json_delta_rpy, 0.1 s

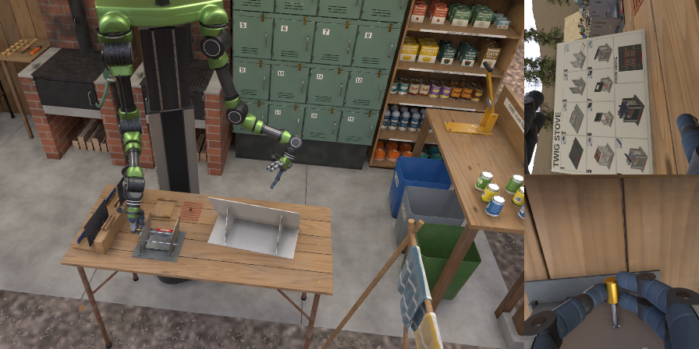R 485 -280 56, 0 2 -100, -90 43 0, 8, tips 0 -12 145, 12 13 146, -12 13 146. L 413 420 159, 53 -81 -24, -14 20 -97, 126, tips 0 75 145, 12 -74 147, -12 -74 147. Base. Camera 1963 -233 1565, -72 28 -64, 33 94 4

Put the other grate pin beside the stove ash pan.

{"right": {"position": {"x": 1.8, "y": 3.9, "z": -0.3}, "grip": 0.00}}
